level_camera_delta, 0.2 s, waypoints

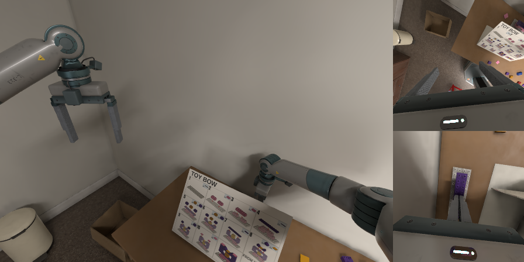R 303 741 562, 0 100 0, -58 0 -82, 3. L -303 289 456, 0 100 0, 100 0 -2, 128. Base. Camera 1568, 0 50 86, 100 0 0

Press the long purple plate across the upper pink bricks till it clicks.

R501489499500500500540 L500501500500500500500 B500500499
